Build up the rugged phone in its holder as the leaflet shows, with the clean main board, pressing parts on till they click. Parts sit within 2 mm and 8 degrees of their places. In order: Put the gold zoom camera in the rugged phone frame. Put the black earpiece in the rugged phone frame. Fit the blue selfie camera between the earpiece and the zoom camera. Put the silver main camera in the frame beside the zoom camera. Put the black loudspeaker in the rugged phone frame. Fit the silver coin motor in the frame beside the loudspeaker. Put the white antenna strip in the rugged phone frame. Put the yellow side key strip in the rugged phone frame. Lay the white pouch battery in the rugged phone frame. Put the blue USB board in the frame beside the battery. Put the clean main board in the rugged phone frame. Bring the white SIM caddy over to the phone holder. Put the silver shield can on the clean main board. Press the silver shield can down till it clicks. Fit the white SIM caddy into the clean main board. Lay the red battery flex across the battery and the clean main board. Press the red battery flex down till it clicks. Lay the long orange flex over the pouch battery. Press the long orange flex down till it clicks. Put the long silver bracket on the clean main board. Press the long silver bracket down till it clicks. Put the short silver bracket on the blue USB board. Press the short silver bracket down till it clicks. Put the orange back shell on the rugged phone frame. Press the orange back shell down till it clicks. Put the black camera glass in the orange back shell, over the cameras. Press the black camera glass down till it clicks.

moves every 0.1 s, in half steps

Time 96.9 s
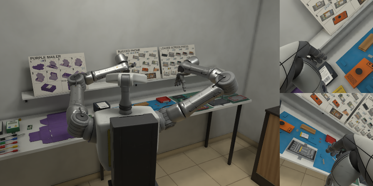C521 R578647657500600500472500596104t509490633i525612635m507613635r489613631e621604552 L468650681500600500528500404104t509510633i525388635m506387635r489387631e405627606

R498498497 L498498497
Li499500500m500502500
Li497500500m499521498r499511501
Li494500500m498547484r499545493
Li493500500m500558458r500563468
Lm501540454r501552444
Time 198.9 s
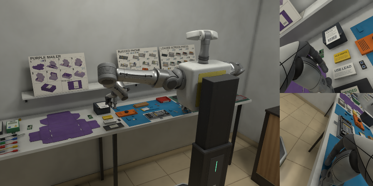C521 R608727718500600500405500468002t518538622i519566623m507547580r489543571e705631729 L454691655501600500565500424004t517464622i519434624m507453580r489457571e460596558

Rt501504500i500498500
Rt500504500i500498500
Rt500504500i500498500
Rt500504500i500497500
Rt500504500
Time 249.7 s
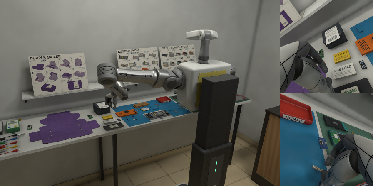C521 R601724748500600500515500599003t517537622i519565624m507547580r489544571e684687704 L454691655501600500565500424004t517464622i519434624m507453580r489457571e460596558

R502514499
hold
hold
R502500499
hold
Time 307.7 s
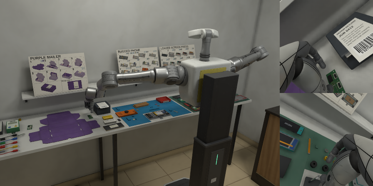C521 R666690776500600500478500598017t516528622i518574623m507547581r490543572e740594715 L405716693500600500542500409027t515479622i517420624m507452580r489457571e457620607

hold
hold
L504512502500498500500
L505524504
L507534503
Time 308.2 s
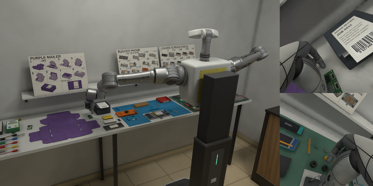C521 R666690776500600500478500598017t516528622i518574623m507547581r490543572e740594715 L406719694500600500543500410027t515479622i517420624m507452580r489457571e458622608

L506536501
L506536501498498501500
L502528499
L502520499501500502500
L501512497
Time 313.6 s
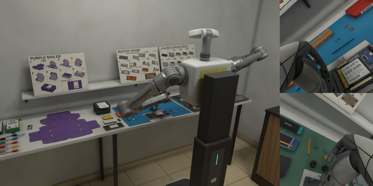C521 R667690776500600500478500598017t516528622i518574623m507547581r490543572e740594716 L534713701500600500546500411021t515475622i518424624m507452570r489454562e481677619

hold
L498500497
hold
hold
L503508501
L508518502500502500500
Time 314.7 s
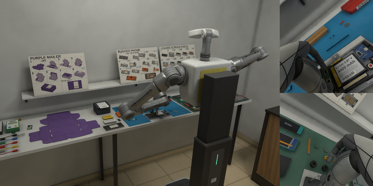C521 R667690776500600500478500598017t516528622i518574623m507547581r490543572e740594716 L536721702500600500544500410021t515475622i518424624m507452570r489454562e483679617

L501512497
L499508498
hold
L498500497
hold
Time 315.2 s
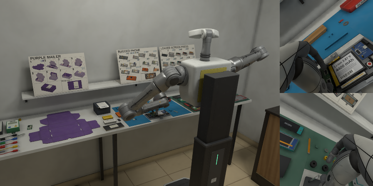C521 R667690776500600500478500598017t516528622i518574623m507547581r490543572e740594716 L536722702500600500544500410021t515476622i518424624m507452570r489454562e484680617

L499500496
L501500497
hold
hold
L500498500
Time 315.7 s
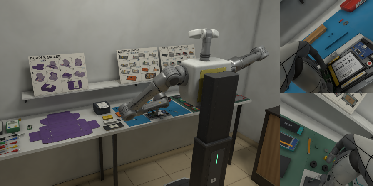C521 R666690776500600500478500598017t516528622i518574623m507547581r490543572e740594716 L536723702500600500544500410021t515476622i518424624m507452570r489454562e484680617

hold
L499500498
L498500497
hold
hold
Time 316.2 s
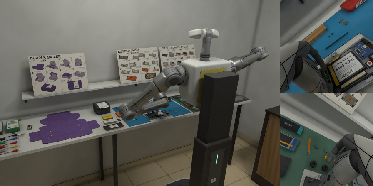C521 R667690776500600500478500598017t516528622i518574623m507547581r490543572e740594716 L536723702500600500544500410021t515476622i518424624m507452570r489454562e484680617

hold
L499500498500496500500e500500507
L499500498500494500500e503502508
L501500497500498500500e501500504
L501500497500504500500
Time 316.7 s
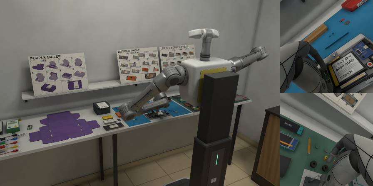C521 R667690776500600500478500598017t516528622i518574623m507547581r490543572e740594716 L536723702500600500546500411021t515476622i518424624m507452570r489454562e484680617

L498500497500508500500
L498500497500508500500
L501500497500502500500
L501500497500496500500
L499500498
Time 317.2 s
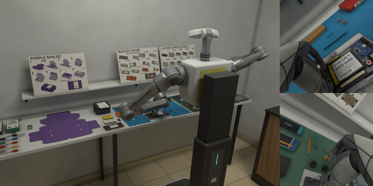C521 R666690776500600500478500598017t516528622i518574623m507547581r490543572e740594716 L536723702500600499543499410021t515475622i518424624m507452570r489454562e483680617

hold
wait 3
Lt500498500i500503499
Lt500499500i500500501
Lt500501500i500499500
hold
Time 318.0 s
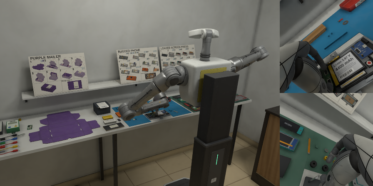C521 R667690776500600500478500598017t516528622i518574623m507547581r490543572e740594716 L536723702500600499544499410021t515476622i517424624m507452570r489454562e484680617

Lt500502500i500498500
Li500498500
Lt500502500
Lt500503500i500498500
L501494497
L501484497i499498500
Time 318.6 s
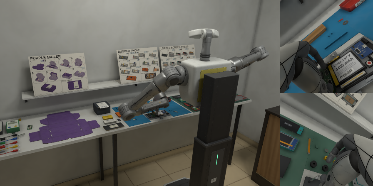C521 R667690776500600500478500598017t516528622i518574623m507547581r490543572e740594716 L536723702500600499544499410025t515478622i518422623m507452570r489454562e484680617

L495470496t500500501m500501502r500501502
L488458493t500499500m500501506r500502505
L484456491m500501507r500502507
L481464489t500499500m500500506e480476499
L484478491m500500504r500501504e483480497
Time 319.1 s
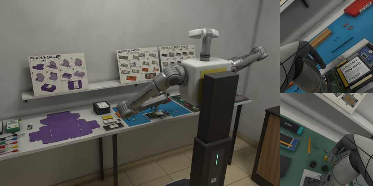C521 R667690776500600500478500598017t516528622i518574623m507547581r490543572e740594716 L533714701500600500544500410024t515478622i517421623m507453577r489456569e480676617

Lm500500503e492492498
L498498497
Lr500500501
hold
L490496492t500497500i500503500
L474492486502502499500t501495500i501505500
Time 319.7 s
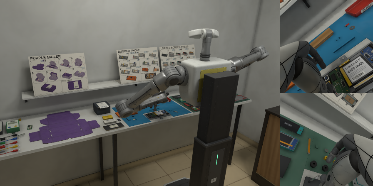C521 R667690776500600500478500598017t516528622i518574623m507547581r490543572e740594716 L532713700500600499544500410024t515477622i517421623m507453580r489457571e479674616

L450490476502506499500t501495500
L424492462500510500500t501495500i501505500e449420423
L401498453500514500500t500498500i500502500e443392403
L389502449500516500500t500495499i500505499m500500498r500500498e451376394
L389506449502514499500t500498500i500502500m499500500r501500500e467376400
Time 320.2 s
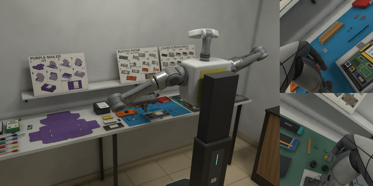C521 R666690776500600500478500598017t516528622i518574623m507547581r490543572e740594715 L511712691500600499535499406013t516470622i518428623m507453579r489457571e467653596

L398508452503512501500t500497499i500502499r500500499e481388417
L418514461503510501500t500501500i500499500r500500501
L445518472500508500500t500501500m500500501
L468516485i500500501
L488508493
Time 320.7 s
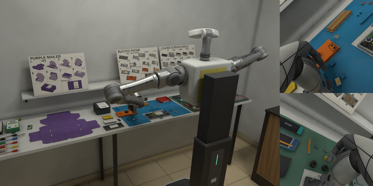C521 R666690776500600500478500598017t516528622i518574623m507547581r490543572e740594716 L493715682500600500527500404012t516469622i518429623m506453580r489457571e465634582

L498502497
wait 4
L502498499
hold
hold
hold
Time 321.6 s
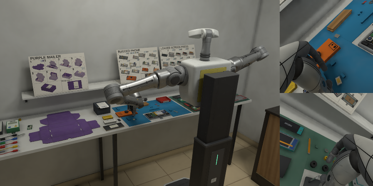C521 R666690776500600500478500598017t516528622i518574623m507547581r490543572e740594716 L492716682500600500527500404012t516469622i518429624m506453580r489457571e465634582

L507510500502502499500
L511524502
L510534501500502500500
L509536499500502500500
L506534498
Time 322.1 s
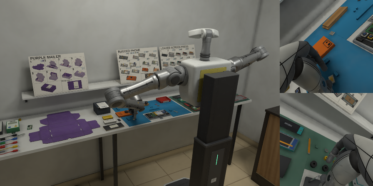C521 R666690776500600500478500598017t516528622i518574623m507547581r490543572e740594716 L495723683500600500525500403012t516469622i518429624m506453580r489457571e466641582

L504528499
L500520500
L499514498
hold
hold
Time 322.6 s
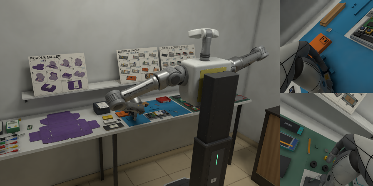C521 R666690776500600500478500598017t516528622i518574623m507547581r490543572e740594716 L495727683500600500525500403012t516469622i518429624m506453580r489457571e468645582

L502498499
hold
Lt500499500i500502500
Lt501496500i501505500
hold
Lt500496500i500505500
Lt501496500i500505500
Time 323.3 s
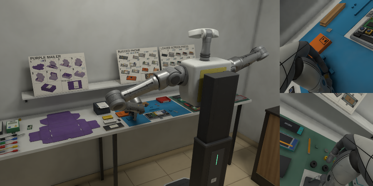C521 R666690776500600500478500598017t516528622i518574623m507547581r490543572e740594716 L495727683500600500525500403006t517466622i519434624m506453580r489457571e468645582

Lt501496500i500505500
Lt500499500i500501499
Lt500497499i500504498m500500499r500500499
Lt500495498i501505497m500500496r500500497
Li501506497
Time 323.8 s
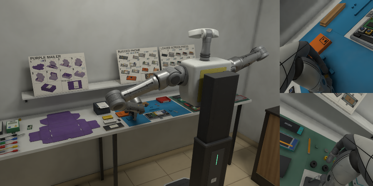C521 R666690776500600500478500598017t516528622i518574623m507547581r490543572e740594716 L495727683500600500525500403004t517465622i519435624m507453577r489457569e468645582

Lm500500497r500500497
Li501506498m500500497r500500497
Lm500500497r500500497
L501496497
L501484497m500500497r500499497
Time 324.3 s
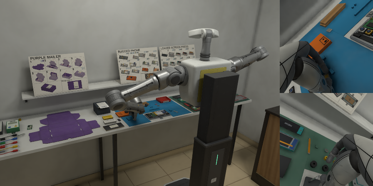C521 R666690776500600500478500598017t516528622i518574623m507547581r490543572e740594716 L495727683500600500525500403004t517465622i519435624m507453573r489457565e468645582

L504468499
L522454504500496500500
L547450512500490500500m500499498r500499499e495510525
L572458522500484500500e504548545
L591468528500480500500e516586564
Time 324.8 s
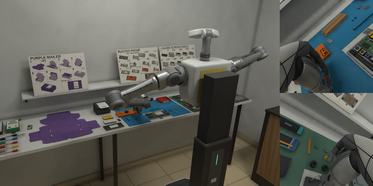C521 R666690776500600500478500598017t516528622i518574623m507547581r490543572e740595716 L506716686500600501534501406005t517465622i519435624m507452570r489455562e467647587

L600476532498480501500e532610580
L600482532498478501500e544616591
L593488527500480500500e553604590
L578492523500484500500
L557492517498488501500
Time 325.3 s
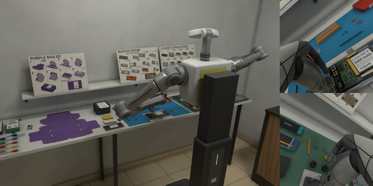C521 R666690776500600500478500598017t516528622i518574623m507547581r490543572e740594716 L527713693500600501548501413001t518462621i519439623m507452570r489455562e478673607

L540494509498492501500t500496499i500503498r500499499
L519496504500496500500i500502499
Lt500501502i500500502m500501511r500502509
Lt500499502i500501503
Lt500498501i500502501
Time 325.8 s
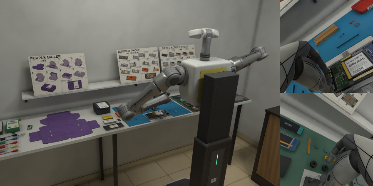C521 R666690776500600500478500598017t516528622i518574623m507547581r490543572e740594716 L532712695500600500552500414000t518459622i520441624m507454579r489457570e482678613

Lt501495500i500504500
L497498502t500502500i500496500
L488494511500498500500t499506500i499492500
L474492522500496500500t498510500i498489500
L458492535500494500500t498509500i498491500
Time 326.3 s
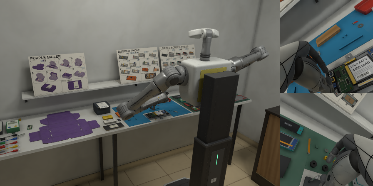C521 R667690776500600500478500598017t516528622i518574623m507547581r490543572e740594716 L530711698500600500553500415003t517463622i519435624m507453580r489456571e482677614

L446494548500492500500
L433496562502490499500e479472526
L426500569503488501500e479470531
L422504571501488502500
L426506569501490502500
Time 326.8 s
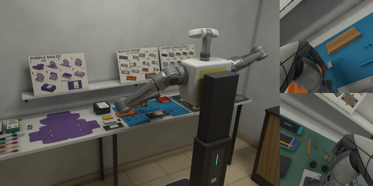C521 R666690776500600500478500598017t516528622i518574623m507547581r490543572e740594716 L511712716500600499561499421011t516469622i518430624m507453580r489456571e477671621

L435508560503492501500
L447512547503492501500
L465516531
L479516516501496502500
L491510504
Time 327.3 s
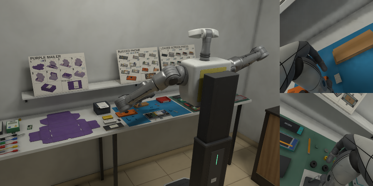C521 R666690776500600500478500598017t516528622i518574623m507547581r490543572e740594716 L500715726500600499565499424011t516469622i518430624m507453580r489456571e477670626

L497502499
hold
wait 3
L499500496
Le496494501
hold
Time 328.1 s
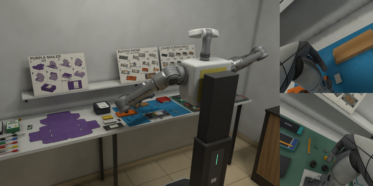C521 R667690776500600500478500598017t516528622i518574623m507547581r490543572e740594716 L500716726500600500565500424011t516469622i518430624m507453580r489456571e477670626

hold
L495498503502504499500t500502500i500498500
L491496508502508499500t500503500i500497500
hold
hold
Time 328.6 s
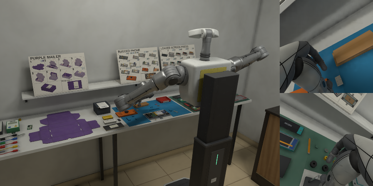C521 R666690776500600500478500598017t516528622i518574623m507547581r490543572e740594716 L499715727500600500563500422015t516471622i518427624m507453580r489456571e476669626

L499500498500502500500
hold
hold
L506510501
L509522503
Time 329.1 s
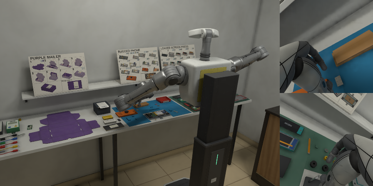C521 R666690776500600500478500598017t516528622i518574623m507547581r490543572e740594716 L499716727500600500562500421015t516472622i518427624m507453580r489456571e476669626

L511532505
L508534504
L506534501
L501530497
L501522497
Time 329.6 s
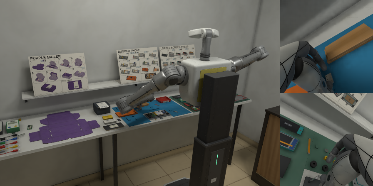C521 R667690776500600500478500598017t516528622i518574623m507547581r490543572e740594716 L501725729500600500562500421015t516472622i518427624m507453580r489456571e480673627

L501514497
hold
hold
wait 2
Lt500498500i500503500
Lt501495500i500506500
